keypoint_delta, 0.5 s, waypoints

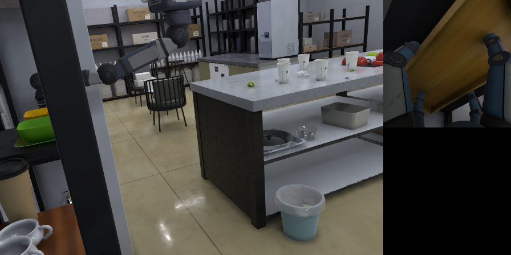R -627 376 1193, 0 100 0, 37 0 -93, 132, tips 0 -74 147, 92 0 144, 0 74 147, -92 0 144. Base. Camera 1260, -3 31 95, 99 11 0

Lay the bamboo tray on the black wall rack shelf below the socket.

R499510499504501487493501514t500520501i497500501m499470501r503500501 B500500500
